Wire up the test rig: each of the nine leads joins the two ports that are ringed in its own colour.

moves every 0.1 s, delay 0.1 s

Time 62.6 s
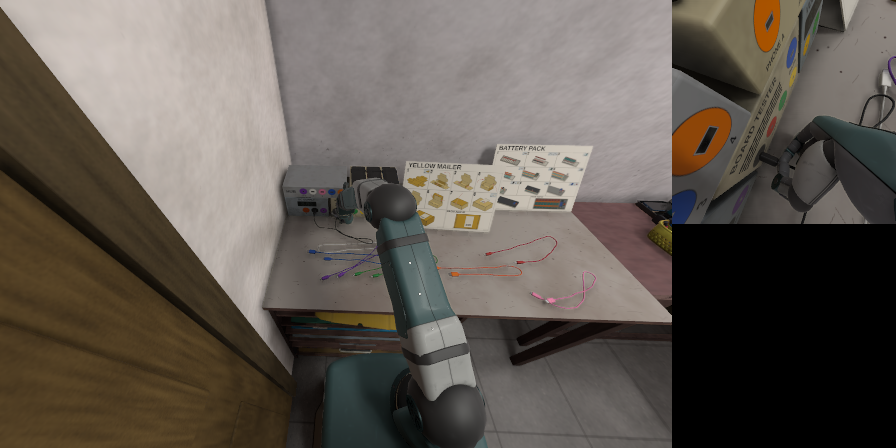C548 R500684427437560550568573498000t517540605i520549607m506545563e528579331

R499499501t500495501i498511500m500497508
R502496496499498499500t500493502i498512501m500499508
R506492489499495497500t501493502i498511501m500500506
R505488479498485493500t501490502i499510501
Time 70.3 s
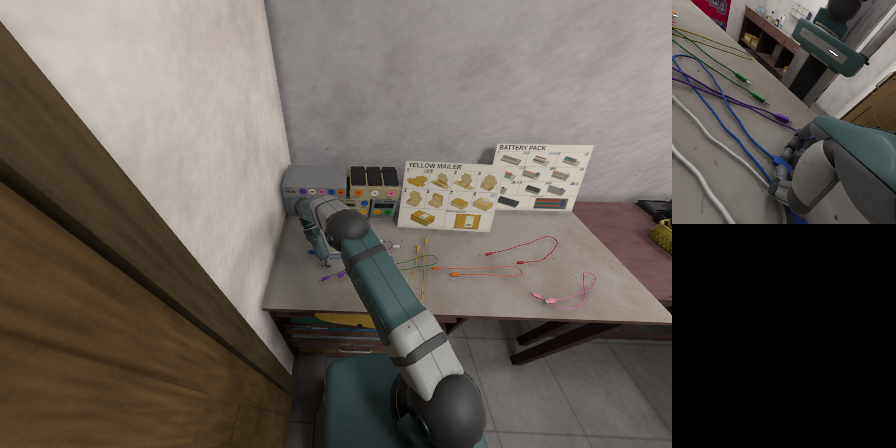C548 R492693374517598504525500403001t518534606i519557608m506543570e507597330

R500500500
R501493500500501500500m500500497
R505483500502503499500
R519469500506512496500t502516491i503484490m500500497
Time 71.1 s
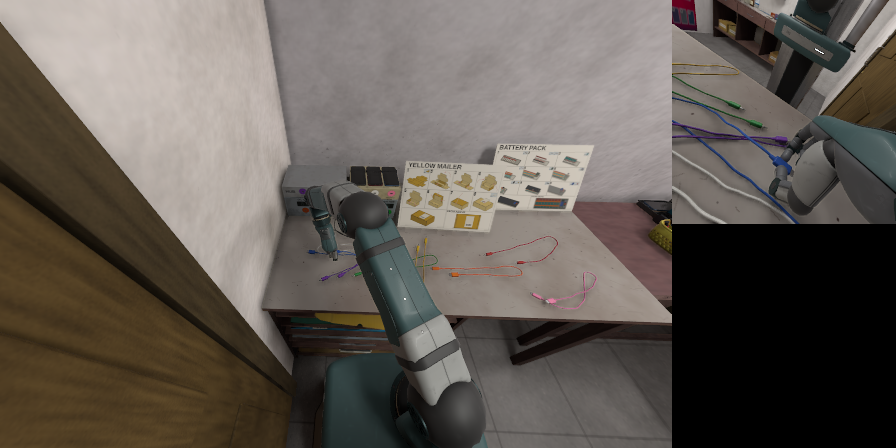C548 R503679374526596512500513401001t517534607i519557609m506544563e516580326

R548478502514533492500t502516491i500485490m500501500
R548481502514534493500t504518490i497484489
R547484502514534494500t504519489i502481487
R548486501515533495500t504519488
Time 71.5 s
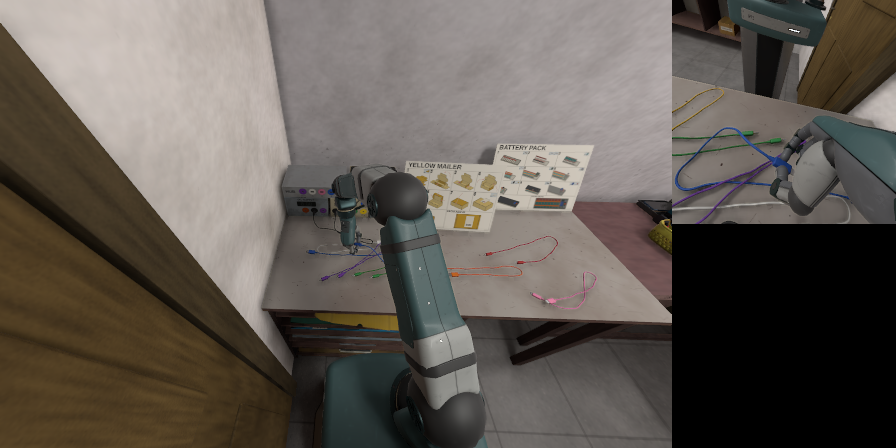C548 R524669375544589515459534416002t517534607i519557609m506545563e529566321

R549488501515533496500
R550490501516533496500
R551492501517533497500
R551493500518532498500
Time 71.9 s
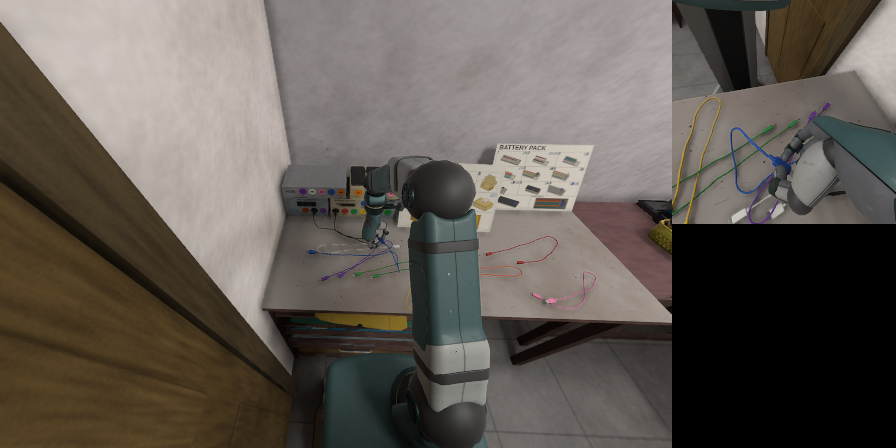C548 R545664376555583509429552452002t518534607i519557609m506545563e541557314

R552494499518532498500
R553496499519531499500
R553499499520531499500
R554501499520531499500
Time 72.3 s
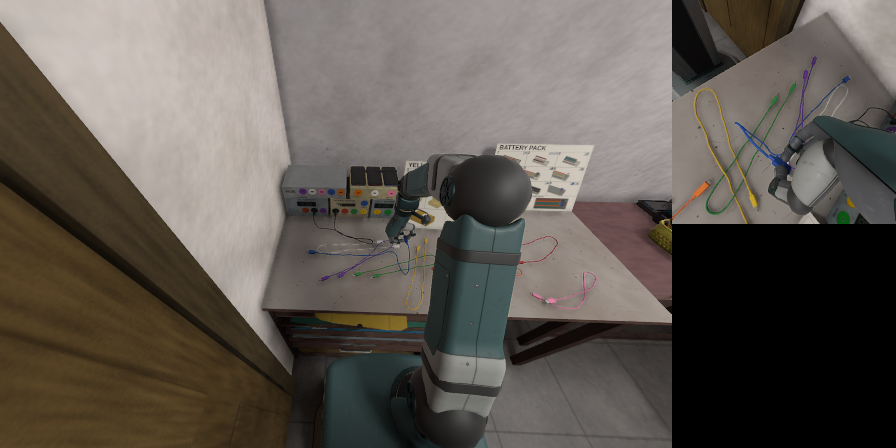C548 R567661375561579503420561503002t518534607i519557609m506545563e550550305

R555502499519531499500
R555505500519531500500
R554508500519531501500
R553511500518531502500
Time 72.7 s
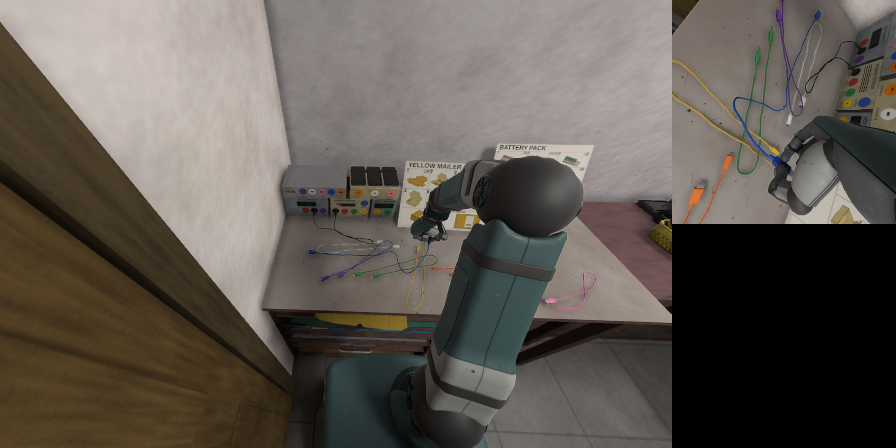C548 R589662375561579498433553552002t518534607i519557609m506545563e558547300

R553514501518532503500
R552518502517532504500
R551521502517532506500
R549525502516532507500
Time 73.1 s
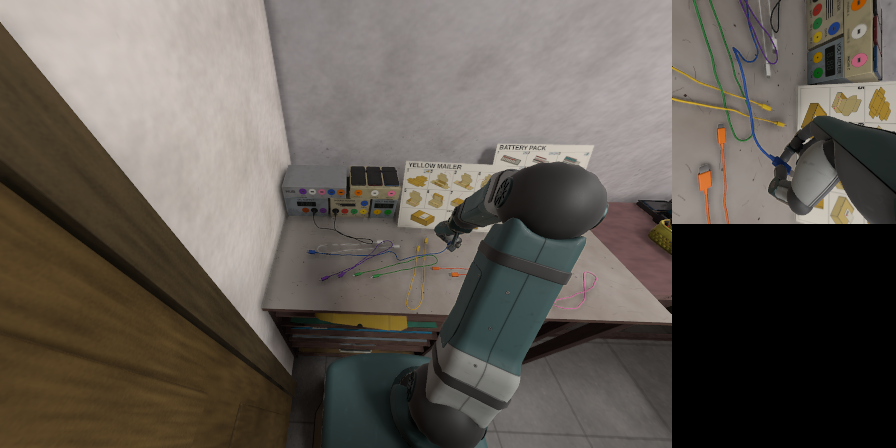C548 R609668375555583491464533587002t518534607i519557609m506545563e567550301

R548530503516531508500
R545536503516530508500
R541539503516527508500
R528534501511518505500
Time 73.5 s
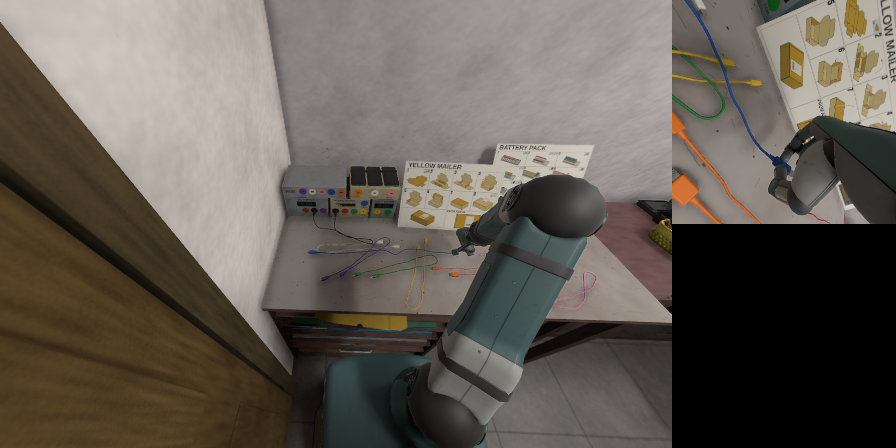C548 R626678376542590489499513599002t518534607i519557609m506545563e578559307

R515526501506509502500
R505515500
Rt501516491i503484489
R500501500500500500500t500512494i502488492m500500499
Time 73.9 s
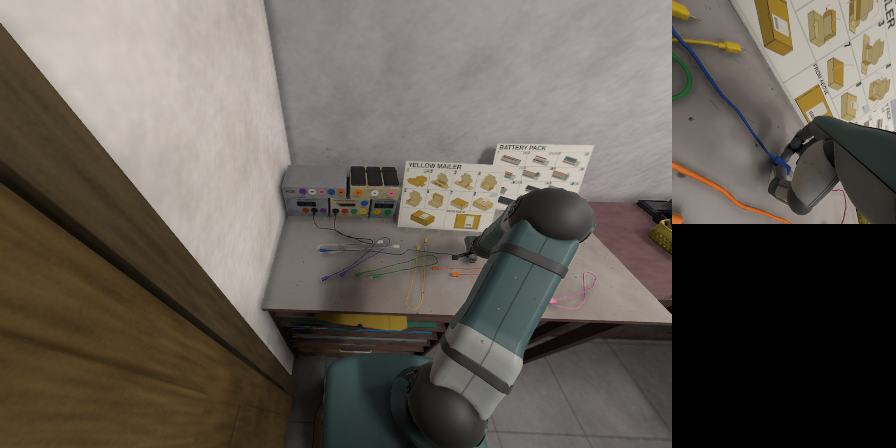C548 R636690376534594493522500598002t518534607i519557609m506545563e585567311

Rt500509495i502490493
hold
hold
Rt501505498i500495497
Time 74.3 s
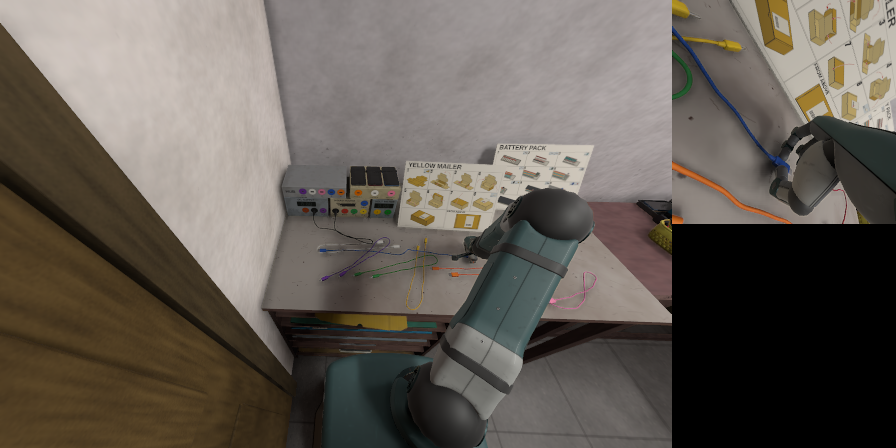C548 R636691376533594493522500598001t517534606i522556609m506545562e585568311

Rt500501500i502500500
Rt500498500i502502500
Rt500496500i502504500
Rt500492501i500510500m500499503
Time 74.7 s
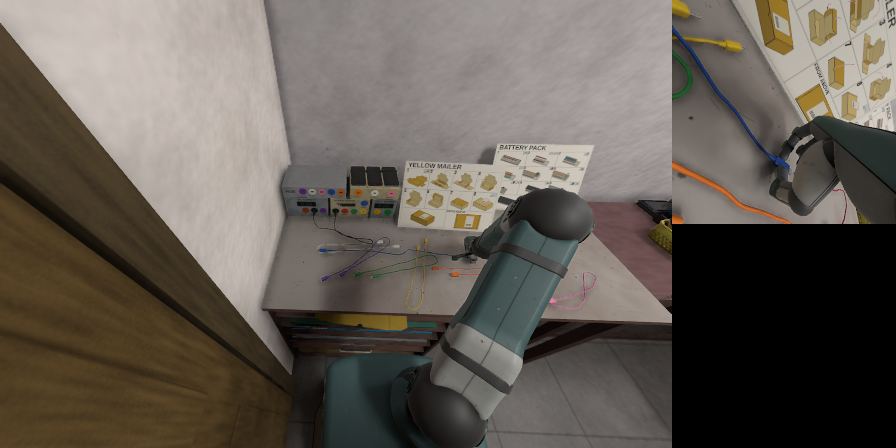C548 R636691376534594493522500598003t516534607i522558609m506545562e585568311

Ri498509499m500498507
Rt501498500i498505499m500499508
Ri497501499m500499507
Ri498499500m500500506
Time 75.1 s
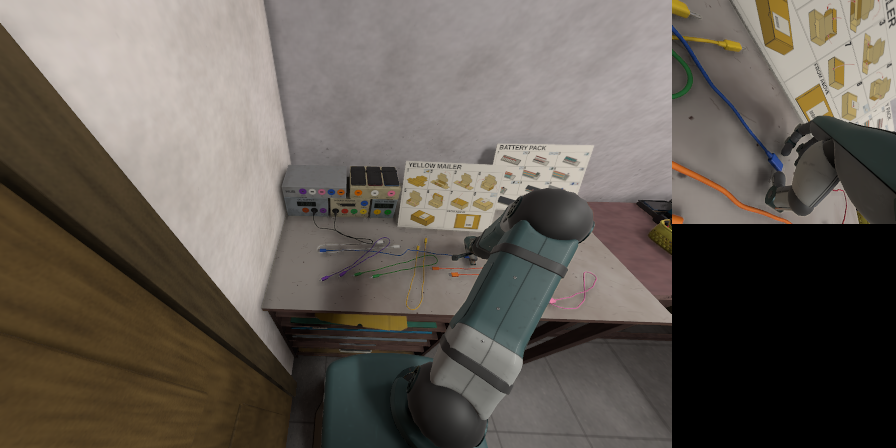C548 R636691376534594493522500598014t516526607i521567608m506543566e585568311

Ri498499500
R500495500i498499500
R500487500
R500479500m500500501
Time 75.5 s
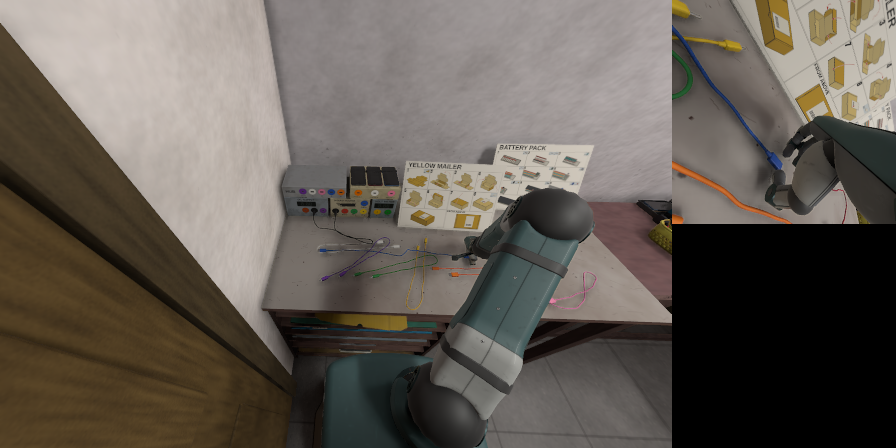C548 R636690376534594493522500598012t517528607i518566608m506543574e585567311

R499476500
R499482500
R499491500
hold
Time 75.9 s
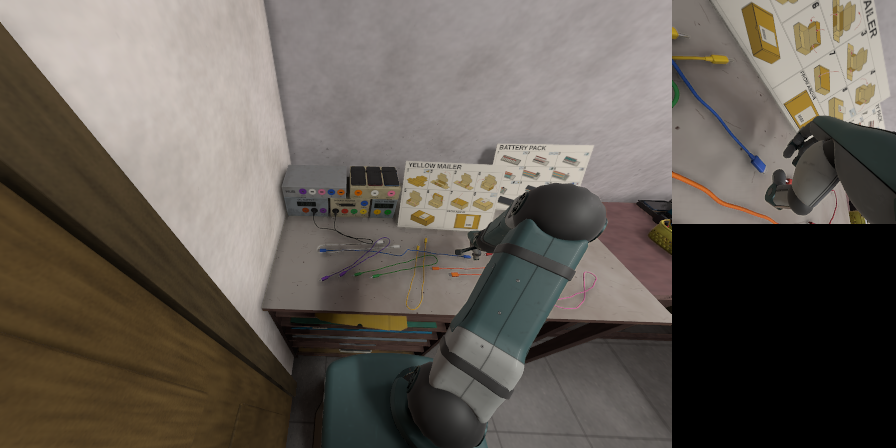C548 R636682376534594493521500598011t517528607i517566608m506543574e583562307

R500500500
hold
R496499501500498499500t500496500i500504500
R489498502499495498500
R476495503499490495500
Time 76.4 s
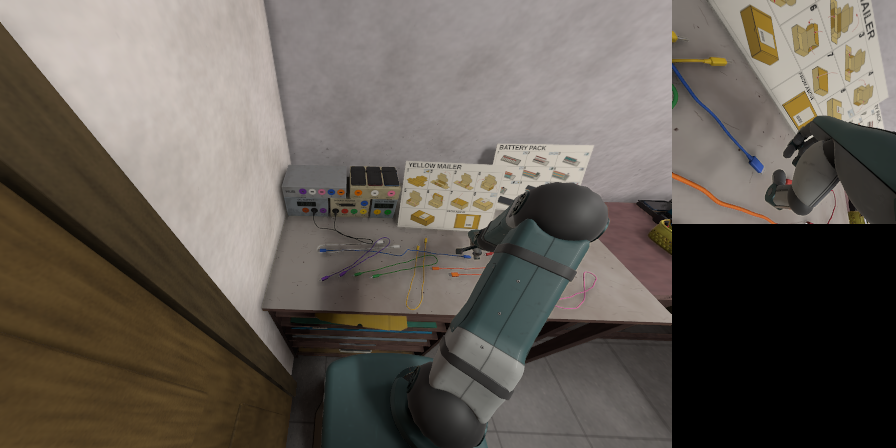C548 R635681376534594493521500598012t517527607i517566608m506543574e582562307

R461492505499484491500
R449490507500480488500
R442490507502478486500
R439495508505477484500
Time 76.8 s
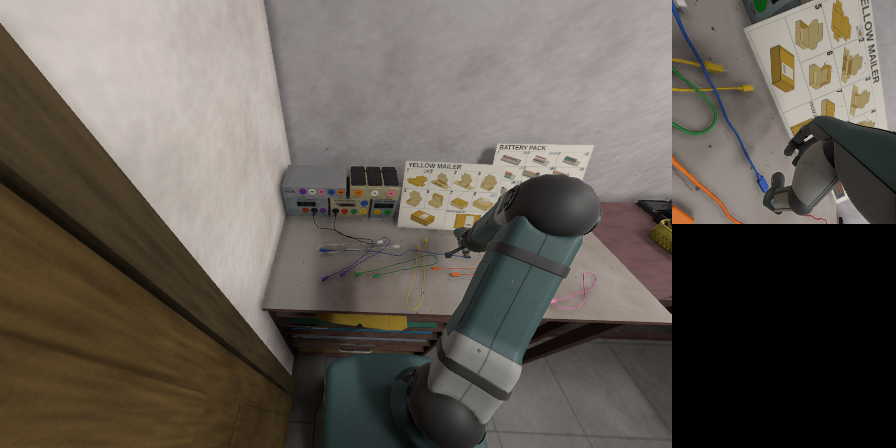C548 R624679378543590498505500600017t517524607i517570608m506543574e575557307

R438502508507477483500
R440510509508478484500
R444516510507480485500
R454517509505483488500
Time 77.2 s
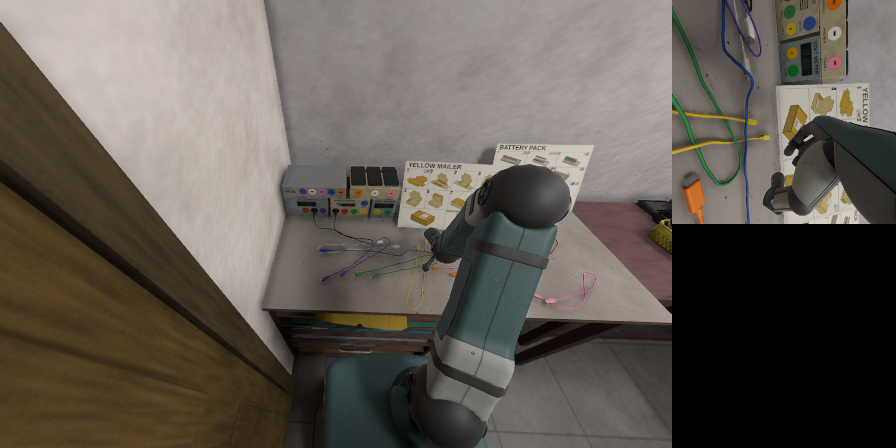C548 R598678383561576524468495595017t517524607i517570608m506543574e565556310

R468513506504489492500
R481507503502494496500
R491503502501497498500
hold
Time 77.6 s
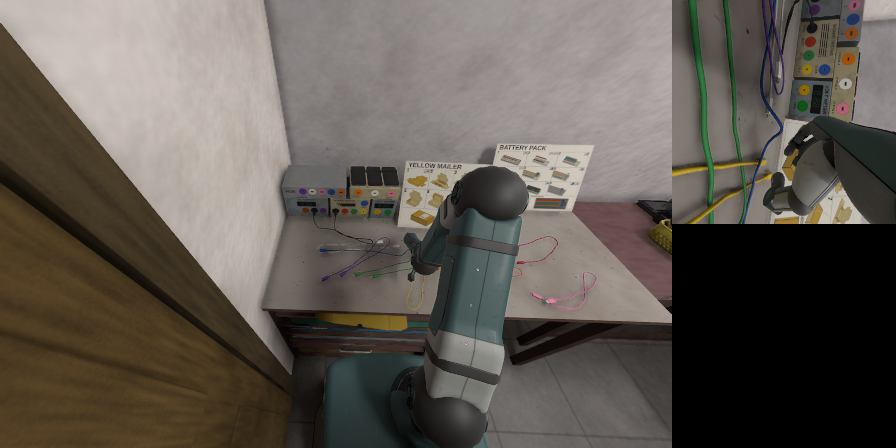C548 R585682386564566539452495587017t517524607i517570608m506543574e561562317

hold
hold
R504502506500501501500
R509504513
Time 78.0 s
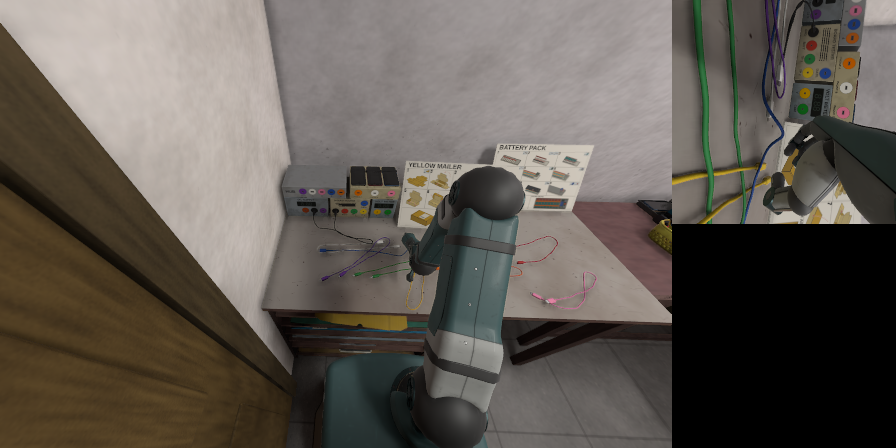C548 R584683386564565540451495587017t517524607i517570608m506543574e560562318

R513508519500502500500
R513511520
R508515513500501500500
R503517502
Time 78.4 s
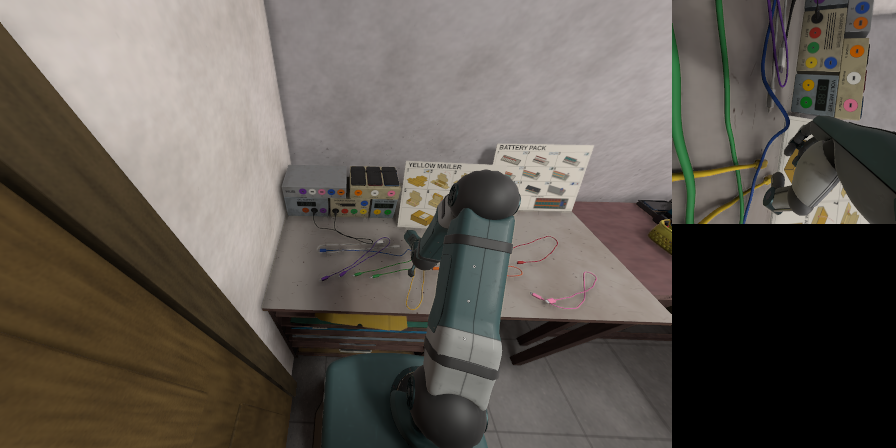C548 R588686393565565539453495588017t517524607i517570608m506543574e563566321

R498512491
R495505486t500505500i500495500
R495502489
Ri500495500
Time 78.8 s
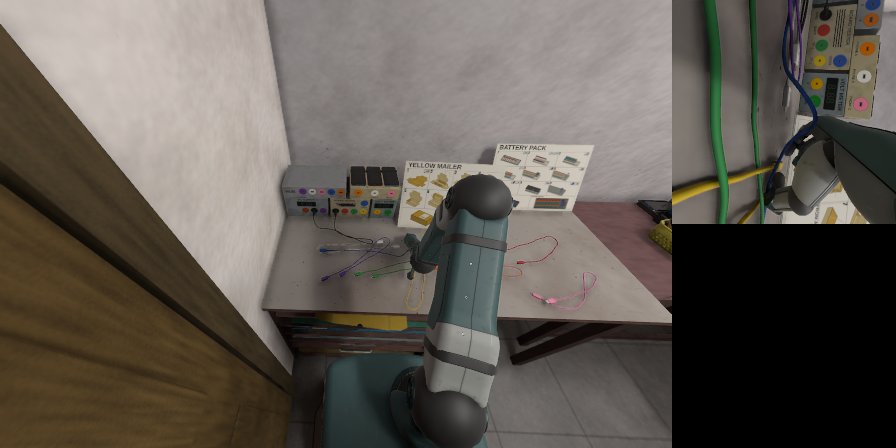C548 R588690391565565539453495588016t517525607i517569608m506543574e563569323

R500501499i501495500
R500501499i501495500
Rt501502500i501495500
Rt501503500i501495500
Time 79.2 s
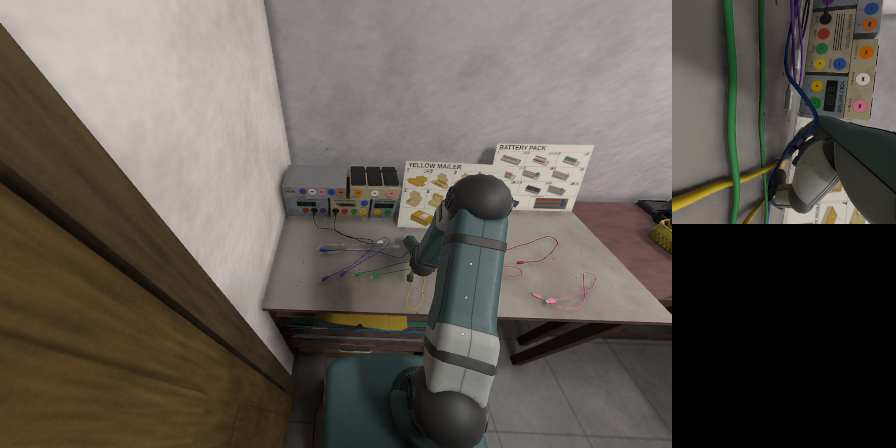C548 R587691389565566539453495588009t517529607i518563608m506543574e563569323

Rt501504500i500500499
R499500499t501506497i501493496m500500499
Rt502513493i502486492m500500497
Rt503518490i504482489
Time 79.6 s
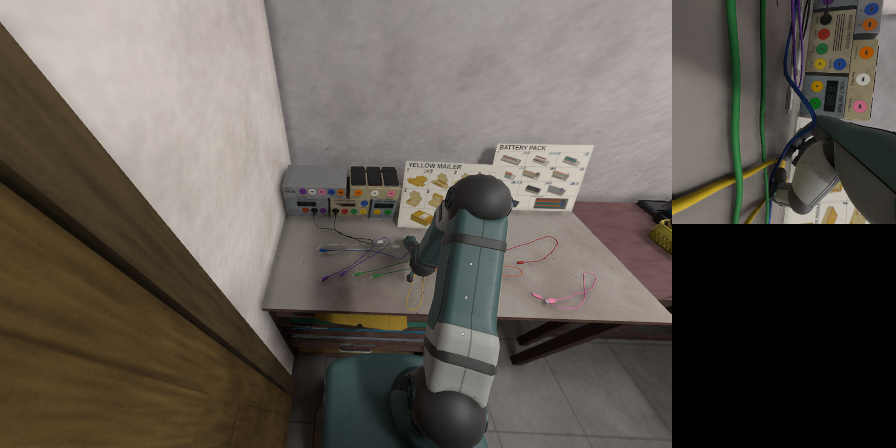C548 R587691389565566539453495588004t517532607i519559607m506543574e563570323

Ri503484491m500500497
Rt501513494i503486492m500500497
Rt501513494m500500497
Rt501514493i503485492m500500497
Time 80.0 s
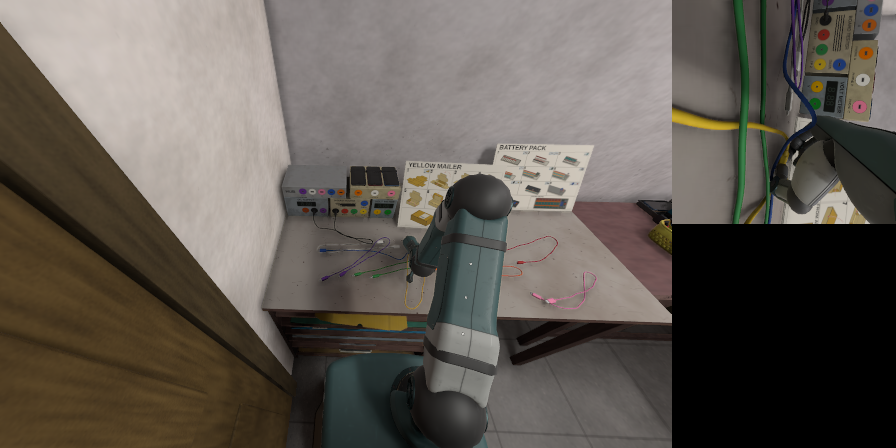C548 R587691389565566539453495588000t518536605i519556607m507543570e563569323

R501496500i503485491m500500497
R501490500t501515491i503484490m500500497
R500481500
R500474500t501516491i503483489m500500497
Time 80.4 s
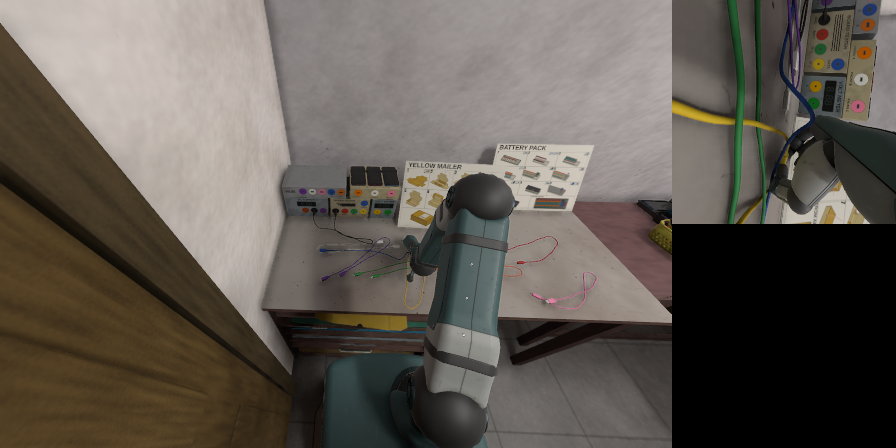C548 R587690389565566539453495588000t518536605i519556608m507543567e563568322

R500472500
R500477500t502517490i503482488m500501498
R500485500
R500493500
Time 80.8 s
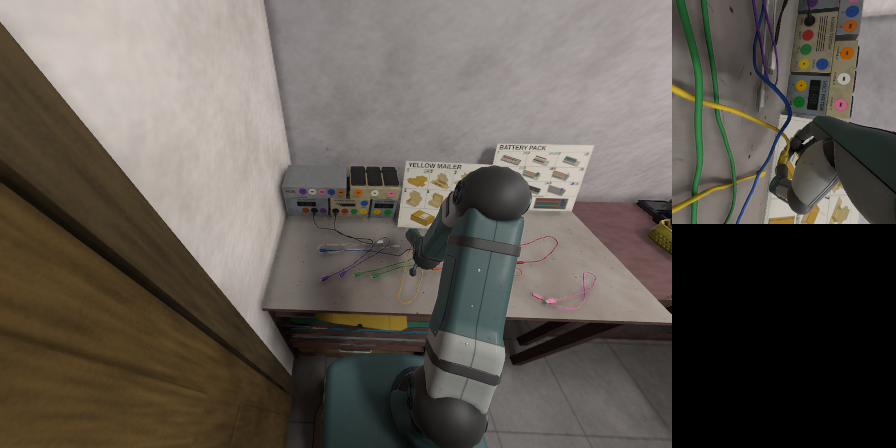C548 R587679389565565539453495588000t518536605i519555608m507544564e561560316

hold
hold
R496496504498497497500
R490493508496493494500
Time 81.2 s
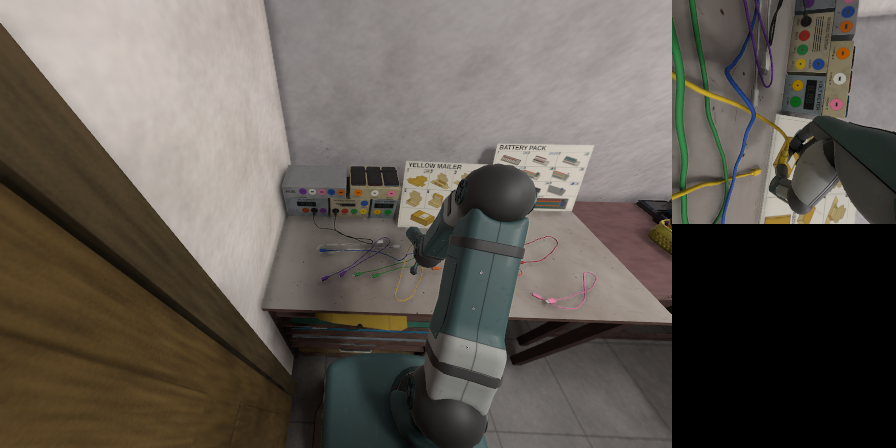C548 R587677389565566539453495588000t518536605i519555608m507544563e561559314

R482490514493488489500
R476490519490484486500
R473491522489481484500
R472491523490481484500
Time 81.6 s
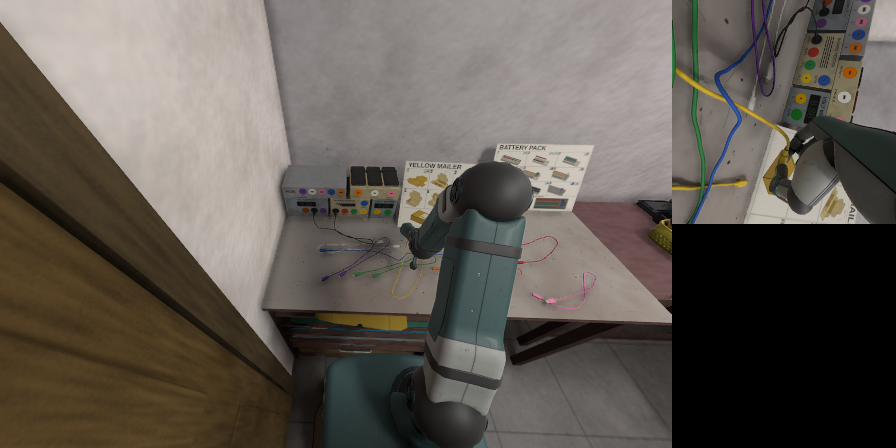C548 R581674394567560543440510579000t518536605i519555608m507544563e557557313

R472492523491481485500
R471493523491481485500
R471497521491480484500
R470501520491478483500
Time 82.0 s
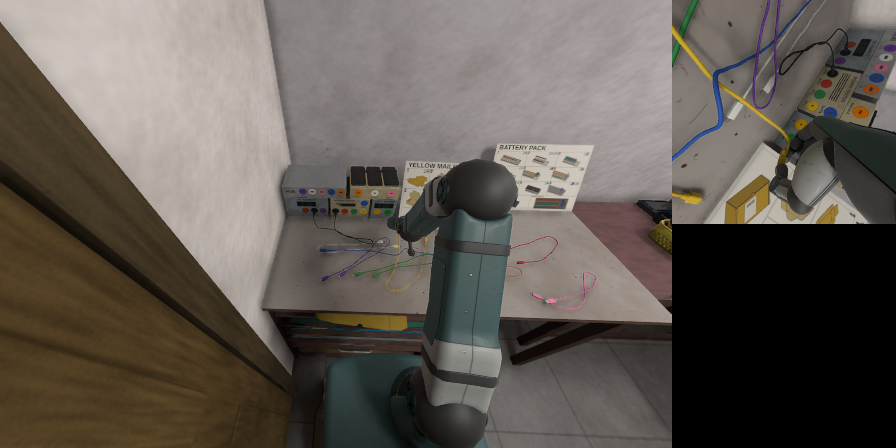C548 R572671403567553552428532561000t518536605i519555608m507544563e551556313

R469506517491476481500
R469511515491475480500
R471516514491474480500
R474518515492475481500
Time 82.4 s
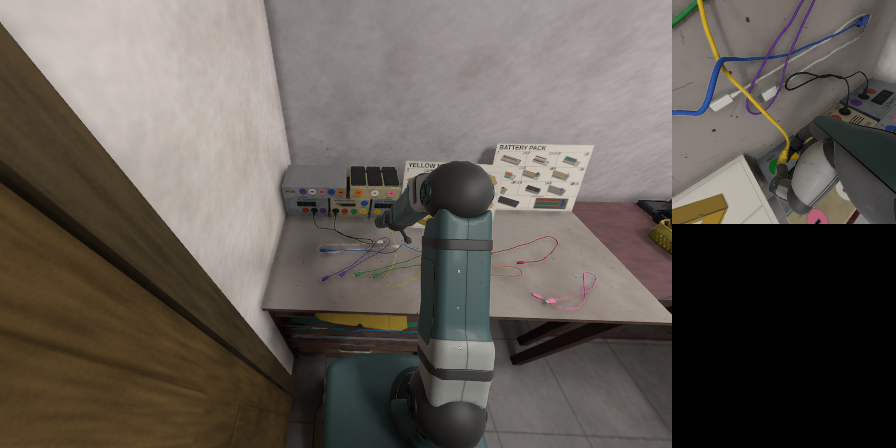C548 R558672412559543569425560527000t518536605i519555608m507544563e547560317

R479519519494479485500
R484518524496484489500
R490514524498491493500
R495509521499496497500
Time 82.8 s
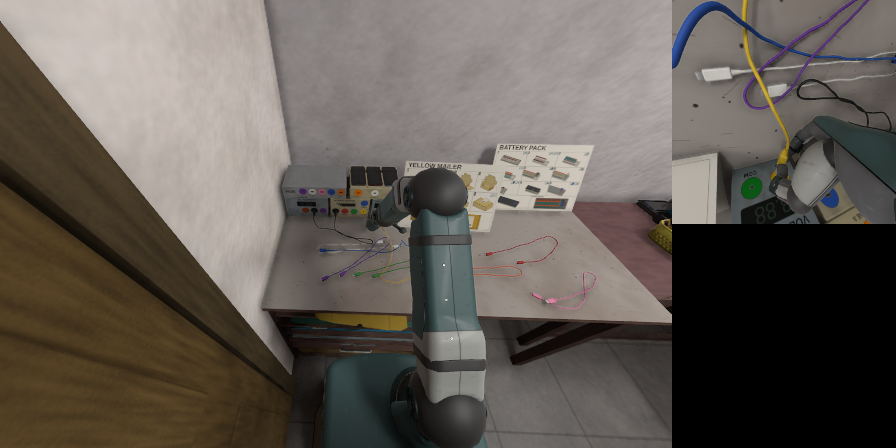C548 R550678419547538580435576501000t518536605i519555608m507544563e543567324

R499504512
hold
R500500500
hold
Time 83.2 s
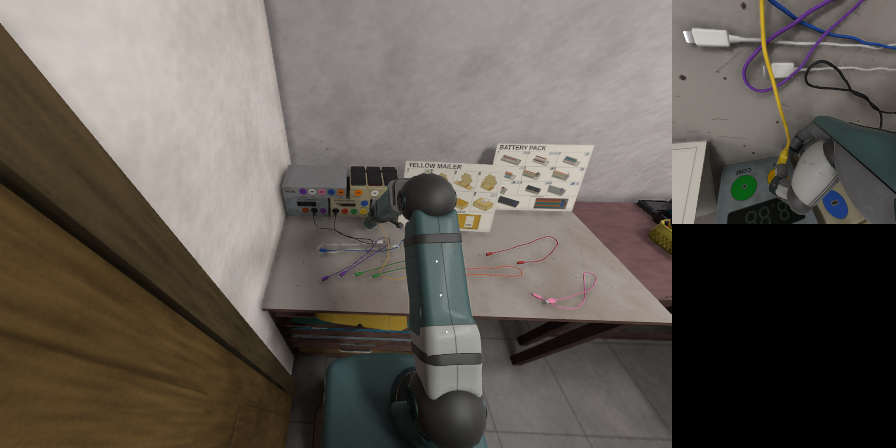C548 R548682426543538582439579496000t518536605i519555608m507544563e542572327

hold
hold
R499500503
R498500506501499500500
R498501507
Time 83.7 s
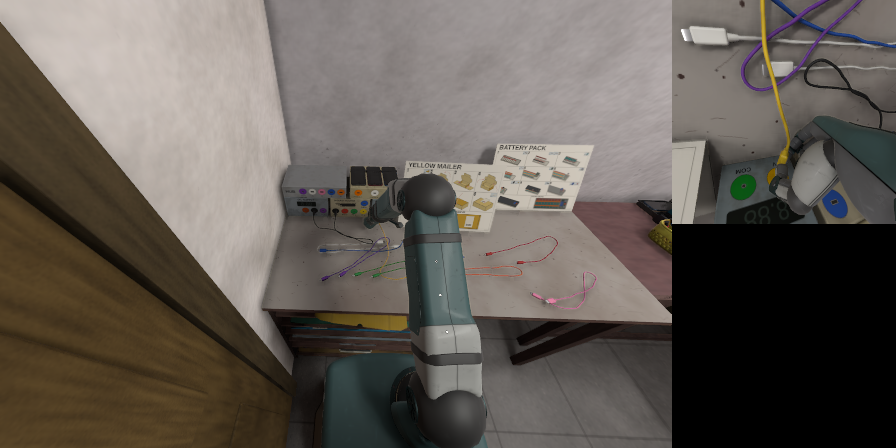C548 R548682427543537582439579496000t518536605i519555608m507544563e542572328

R499501507
R500500506
R500499505
R500500504
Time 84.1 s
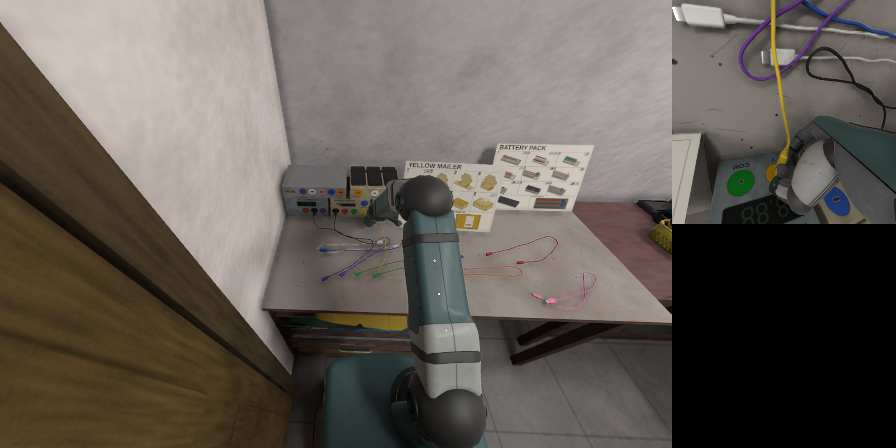C548 R547682429543537582439579497000t518536605i519555608m507544563e542574329

R501500504
R501501503
R502501502500500500500
hold
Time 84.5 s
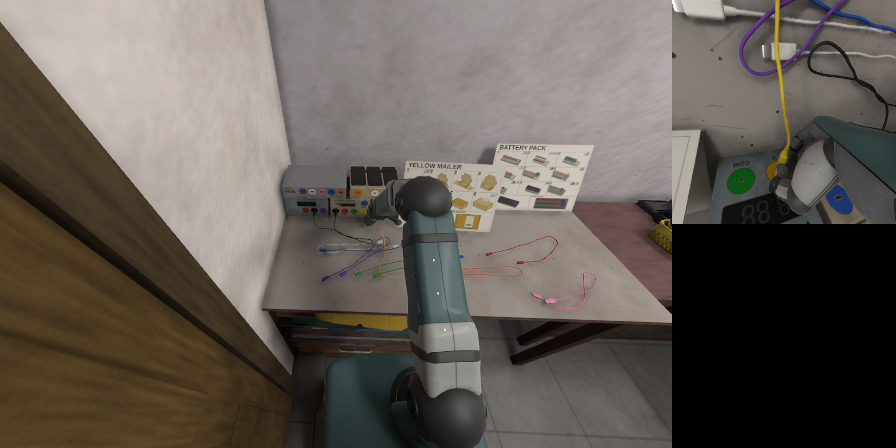C548 R547682431543537582439579497000t518536605i519555608m507544563e542575329

R501500503
hold
R501500502500500500500
hold
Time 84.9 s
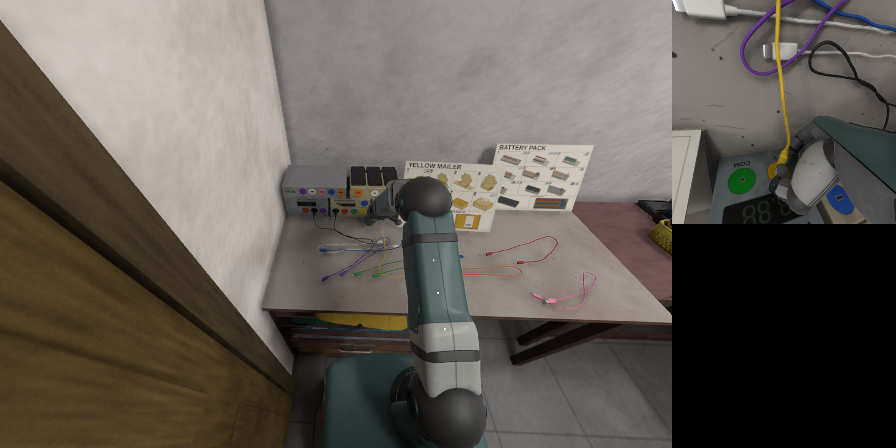C548 R548682431543537582439579497000t518536605i519555608m507544563e542575330

hold
R500500504
R500500507
R501499508
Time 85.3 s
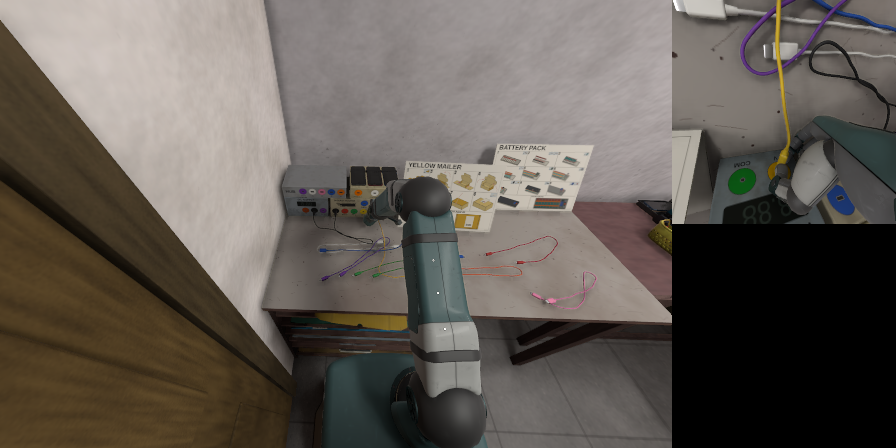C548 R548683431543537582439579496000t519536605i519555607m507544563e542575330

R501499510
R501499511
R501499512
R501501510
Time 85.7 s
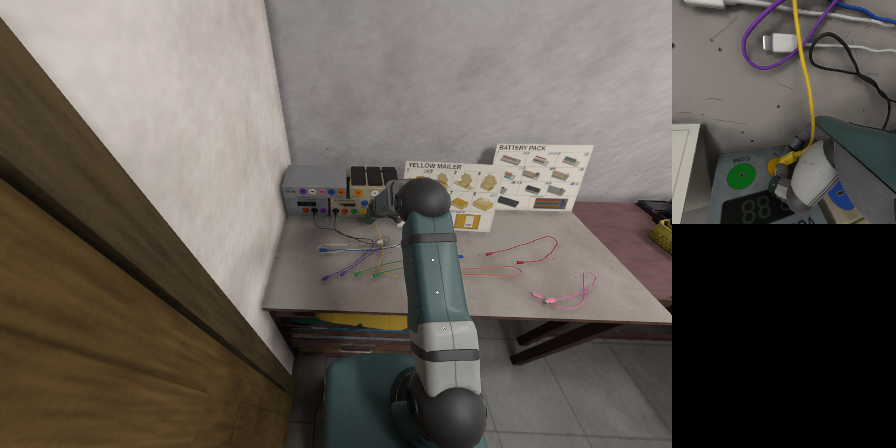C548 R548682433543537582439579497000t519536605i519555606m507544563e543576331

R501500508
R501500508i503486491m500501499
hold
hold
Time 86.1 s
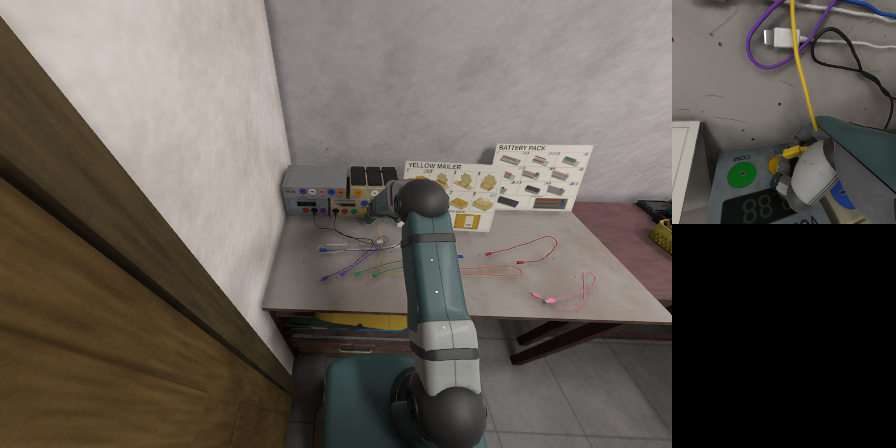C548 R548682434543537582439579496000t519540603i520551605m507545563e542577332

R501499500500501501500t501514493
R501497492500503502500
R504492484499508506500t501515492i503485490
R506486479499513510500t501514493i503486491
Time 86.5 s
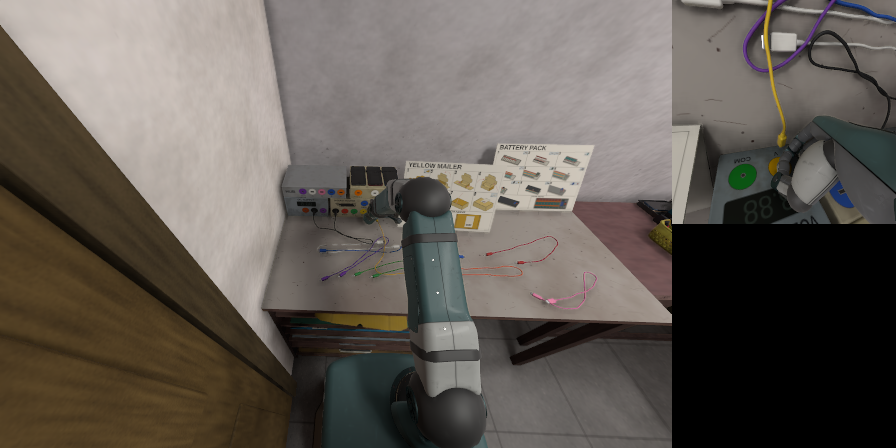C548 R548682431545538581437578498000t519541604i519551606m507545562e543576329

R509482484499517513500t502516491i504484489
R508484492499515511500t502516490
R505491498499508506500t502517489
hold
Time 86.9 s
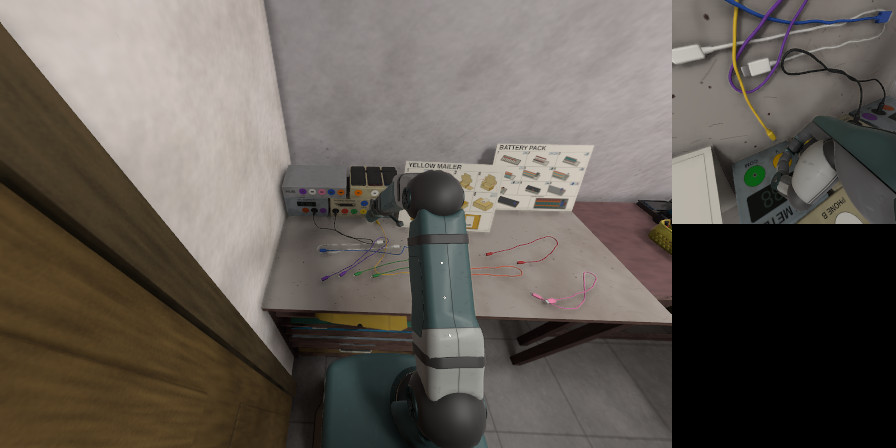C548 R551676426554546570427567511000t518541605i519550607m507545562e544569325

hold
R496499493500503503500t502516489i504485488m500500501
R490497485500507507500t501507496i502494494m500500502
R481495472500513513500t499493499i499509499m500499507
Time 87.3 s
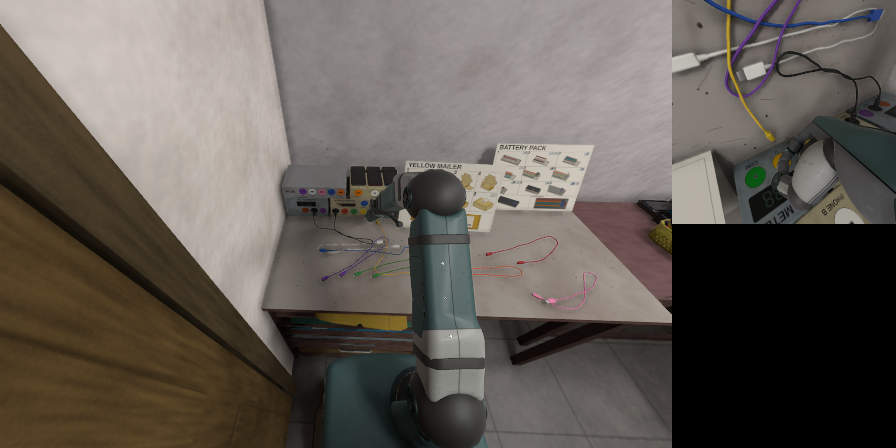C548 R550675424555548568425565513000t518541605i519550608m507545563e544568324

R474494461499518518500t499486501i498517501
R469494454498522522500t499487501
R466494451497524524500t500490502i499510501m500500502
R465496451495524524500t500496501m500500505
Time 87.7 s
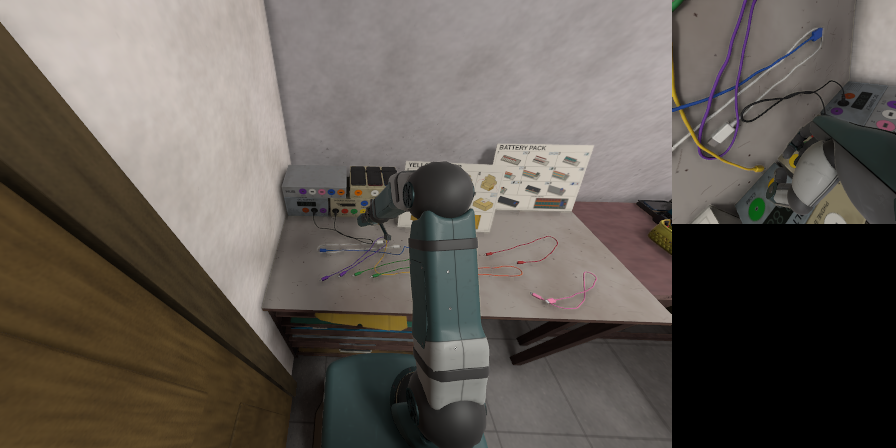C548 R540674408556564553417544534011t517529605i517566608m507544569e540559317

R464497451494524524500
R464500453493525524500i500499500
R463502455492526524500t500501500i500499500
R463506458492525524500
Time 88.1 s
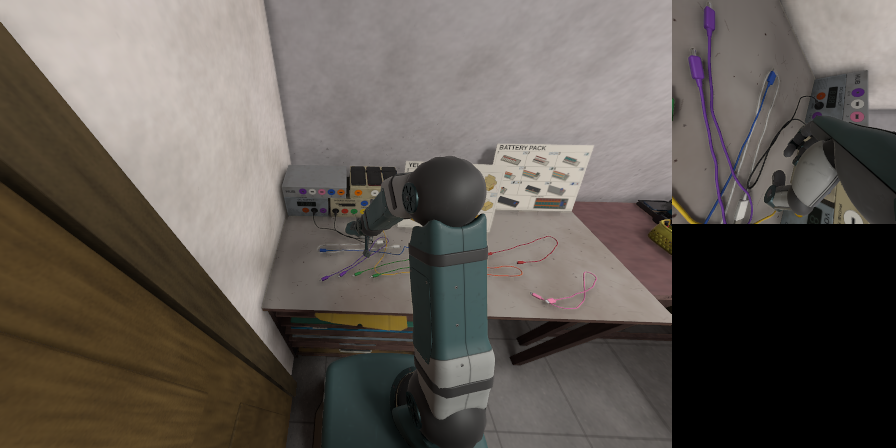C548 R526674387545584530422520559014t517527606i518567608m507544574e536551307

R463510458492525523500
R462513459493525524500i500499500
R462513460493525524500
R463514461493524523500
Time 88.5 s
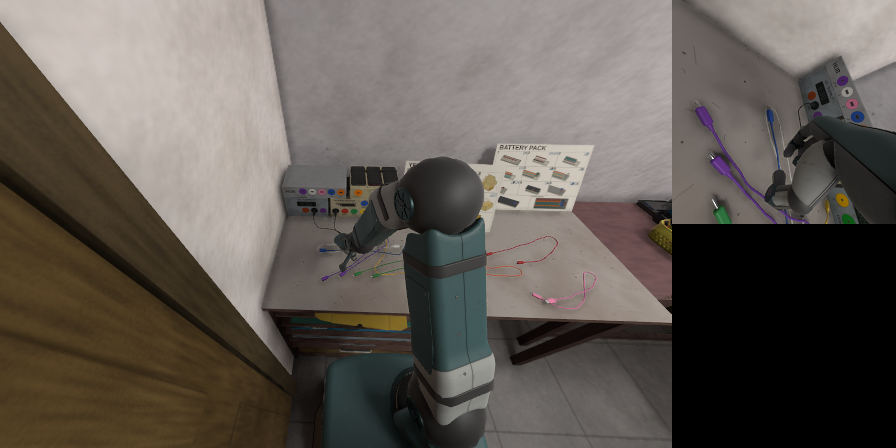C548 R512678372525596511440507580013t518528606i518567608m507544574e532548302

R466515463493522522500
R474512472495516517500
R482508482496510511500
R490504491498505506500
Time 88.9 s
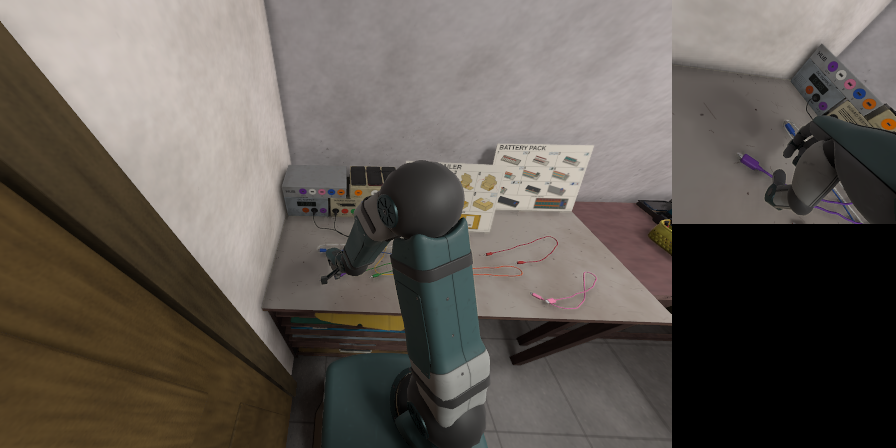C548 R497683356495600498467500594012t518528606i518566608m507544574e527549301

hold
R499500499
hold
R499500500
R496503499500499500500
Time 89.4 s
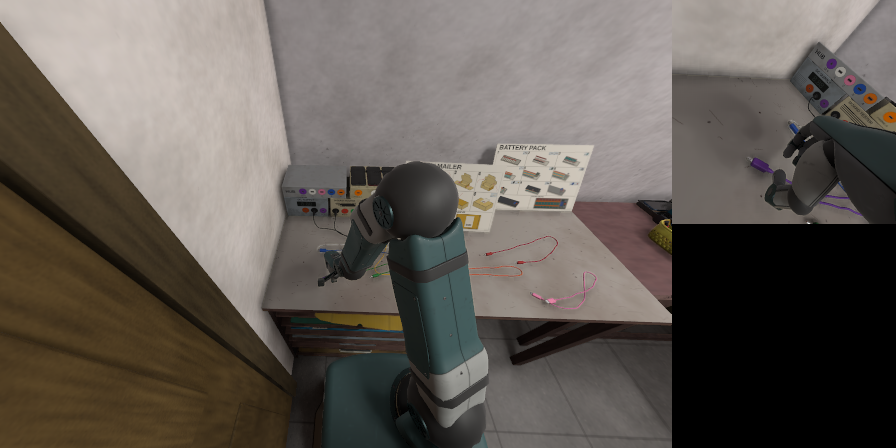C548 R495684355492600498470500595012t518528606i518566608m507544574e525550301

R493507497500498500500
R492513497500498500500
R492517497500498500500
R495517498
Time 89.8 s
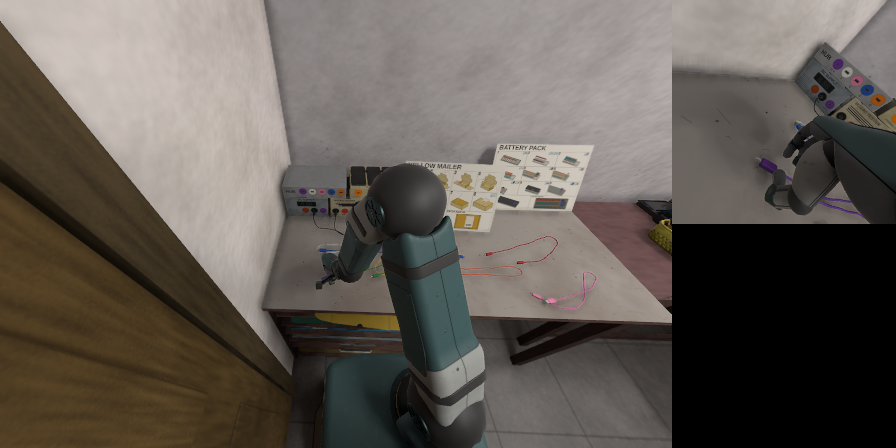C548 R493688354492600497468500595012t518528606i518566608m507544574e523552303

R498514499t500504500i500495500
R500508500
R500504500t500504500i501495500
R499501499t500503500i501495500
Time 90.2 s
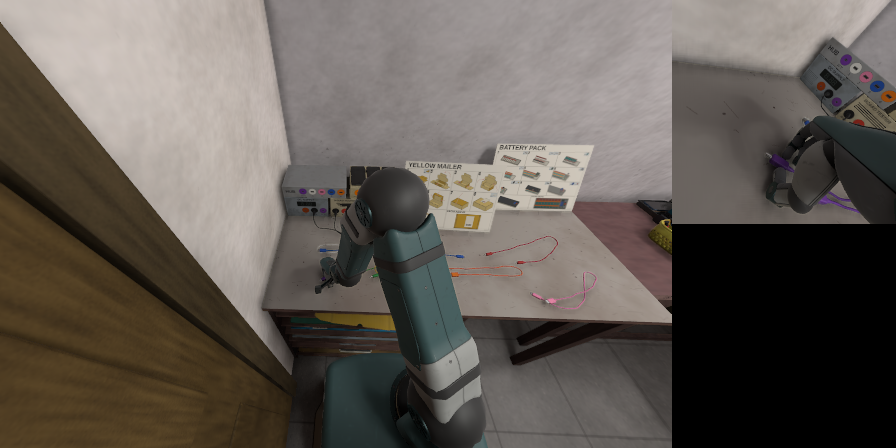C548 R492693354492600497467500594007t518531606i518562608m507544574e520556307

Ri501495500
R499500500500499500500t500502500i500495500
Rt500503500i500497500
Rt500500499i500498499
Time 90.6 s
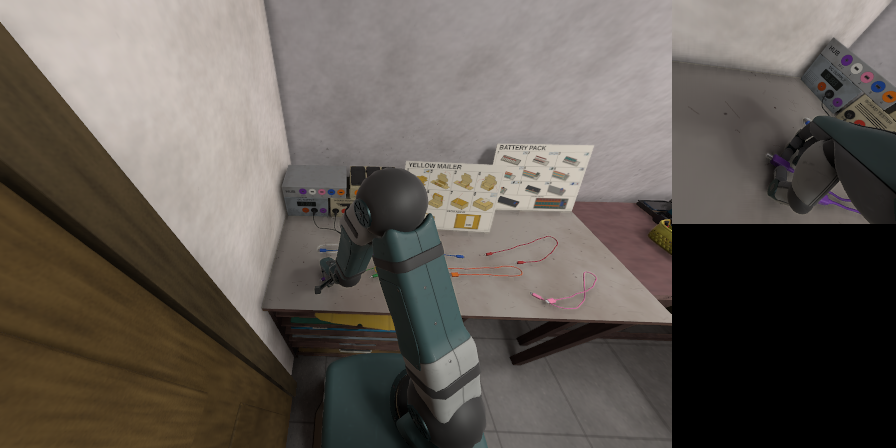C548 R492693354492600497466500594002t517533607i518557608m507544574e520556308

R500500499t501503498i501497498m500499498
Rt501505497i501494496m500500497
Ri501495497
Rt500506498i501493497m500500497
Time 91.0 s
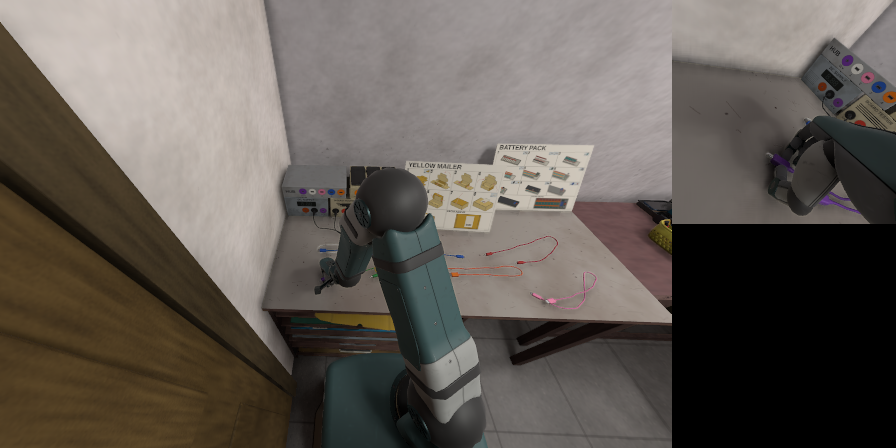C548 R491693353492600497466500594001t518534606i518557608m507544572e520556308

R500500500499502501500t500505498i501494497m500500497
R500500500498505504500t500504498m500500497
R500500499498510507500t500503499i501495498m500500497
R501500499497516512500m500500497
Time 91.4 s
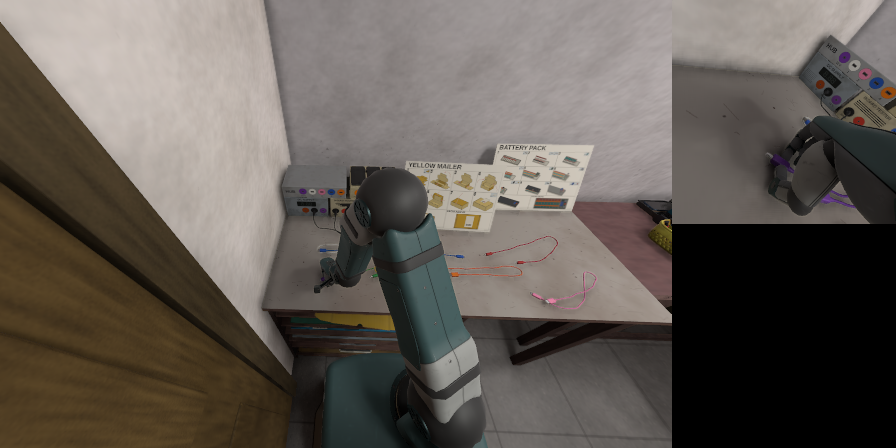C548 R491693353490599496469500595001t518534606i518557608m507544569e520556308

R501501499497520515500i501496498m500500497
R501501499498521517500t500502499m500500497
R501501499499520518500
R501501499501519519500m500501500
